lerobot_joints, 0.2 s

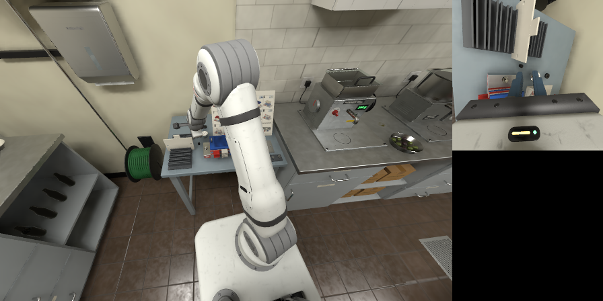R joints -16 29 113 12 6 83, 638 167 1034, 50 16 -85, 84 13 52, 19. Torso joints 594. Base. Camera -2 132 1620, 62 -15 -77, -23 -97 0
{"j1.pos": -15.7, "j2.pos": 29.2, "j3.pos": 113.3, "j4.pos": 12.5, "j5.pos": 5.8, "j6.pos": 83.4, "grip.pos": 17, "t1.pos": 593.7, "forward.pos": 0.0, "left.pos": 0.0, "turn_left.pos": 0.0}

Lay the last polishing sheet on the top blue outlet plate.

{"j1.pos": -15.5, "j2.pos": 33.4, "j3.pos": 102.8, "j4.pos": 28.3, "j5.pos": 21.6, "j6.pos": 78.2, "grip.pos": 17, "t1.pos": 593.6, "forward.pos": 0.0, "left.pos": 0.1, "turn_left.pos": 0.0}
